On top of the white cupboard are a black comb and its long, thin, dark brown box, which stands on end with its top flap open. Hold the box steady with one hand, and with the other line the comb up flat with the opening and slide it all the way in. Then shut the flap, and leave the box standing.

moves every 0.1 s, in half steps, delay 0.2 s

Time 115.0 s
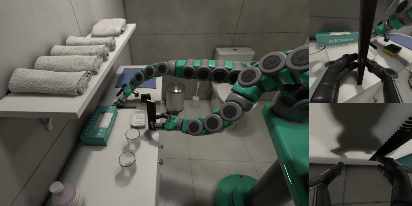C540 R434655452428569496510504401076t500452645i512545646m488546646e545593439 L494642391418528550552498586010t500514646i512487647m488488647e591577375

R566504483503500475500
R573506488502500483500i500503500
R576506491502498489500i500503500
R577506495503498493500
R571506497
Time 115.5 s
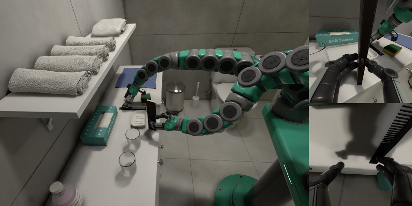C540 R451655448442581498511505401076t500453645i512546646m488546646e550574435 L494642391418528550552498586010t500514646i512487647m488488647e591577375

R559506499i500502501
R543506499
R522506499
hold
R502498500i500500501
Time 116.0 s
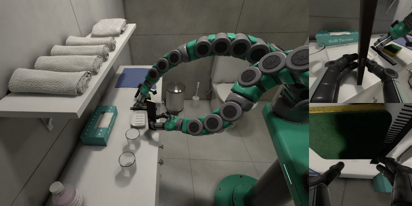C540 R466655448443582498511505401077t500453645i512548647m488546646e558564437 L494642391418528550552498586010t500514646i512487647m488488647e591577375

R502486500t500502500i500498500m500497499
R504466499502500498500t500508493i500492494m500491491
R509450494501502496500t500511488i500489491m500487485
R524444487499506488500t500512486i500488486m500489487
R540444475498510480500t500510490i500489488m500491492
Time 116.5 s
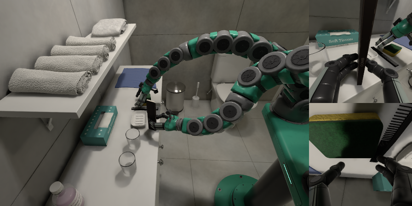C540 R468650447445583498511505401065t500458642i512542644m488539641e560559435 L494642391418528550552498586010t500514646i512487647m488488647e591577375

R560462466497512470500i500491493m500497497
R571482462496516464500i500497497m500497499
R571502462496516464500t500502500i500497500m500498500
R566518463497514466500t500498506i500495499m500494499
R549538471496510472500t500494504i500498500m500499500
